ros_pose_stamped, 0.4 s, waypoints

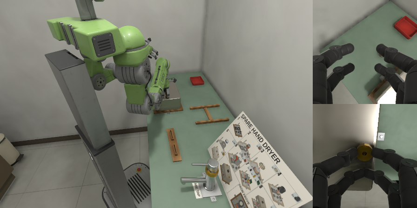R 449 57 128, 0 0 -100, -53 -85 0, 18, tips 19 -17 145, 18 17 146, -18 3 143, -18 -6 143. L 624 371 318, 69 14 -71, 20 -98 0, 34, tips 19 25 146, 18 -25 146, -18 -25 146, -18 25 147. Base. Camera -230 -743 807, 49 65 -58, 76 -64 -8
right_pose: {position: {x: 0.4492, y: 0.0566, z: 0.1280}, orientation: {x: -0.961, y: 0.277, z: 0.002, w: 0.000}}
right_gripper: {position: 0.0177}
right_thumb: {thumb_x: 0.0190, thumb_y: -0.0169, thumb_z: 0.1453}
right_index: {index_x: 0.0184, index_y: 0.0168, index_z: 0.1457}
right_middle: {middle_x: -0.0184, middle_y: 0.0028, middle_z: 0.1425}
right_ring: {ring_x: -0.0184, ring_y: -0.0061, ring_z: 0.1427}
left_pose: {position: {x: 0.6237, y: 0.3714, z: 0.3184}, orientation: {x: -0.920, y: -0.096, z: -0.379, w: 0.038}}
left_gripper: {position: 0.0338}
left_thumb: {thumb_x: 0.0188, thumb_y: 0.0249, thumb_z: 0.1462}
left_index: {index_x: 0.0184, index_y: -0.0249, index_z: 0.1464}
left_middle: {middle_x: -0.0184, middle_y: -0.0252, middle_z: 0.1460}
left_ring: {ring_x: -0.0184, ring_y: 0.0251, ring_z: 0.1465}
base: {forward: 0.0000, left: 0.0000, turn_left: 0.000}

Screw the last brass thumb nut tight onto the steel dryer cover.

right_pose: {position: {x: 0.4588, y: 0.0639, z: 0.1291}, orientation: {x: -0.820, y: 0.572, z: 0.000, w: -0.001}}
right_gripper: {position: 0.0027}
right_thumb: {thumb_x: 0.0188, thumb_y: 0.0181, thumb_z: 0.1234}
right_index: {index_x: 0.0184, index_y: -0.0316, index_z: 0.1101}
right_middle: {middle_x: -0.0184, middle_y: -0.0364, middle_z: 0.1086}
right_ring: {ring_x: -0.0184, ring_y: 0.0339, ring_z: 0.1107}
left_pose: {position: {x: 0.6237, y: 0.3713, z: 0.3185}, orientation: {x: -0.920, y: -0.094, z: -0.379, w: 0.041}}
left_gripper: {position: 0.0339}
left_index: {index_x: 0.0184, index_y: -0.0257, index_z: 0.1467}
left_middle: {middle_x: -0.0184, middle_y: -0.0253, middle_z: 0.1461}
left_ring: {ring_x: -0.0184, ring_y: 0.0258, ring_z: 0.1466}
base: {forward: 0.0002, left: -0.0001, turn_left: -0.001}
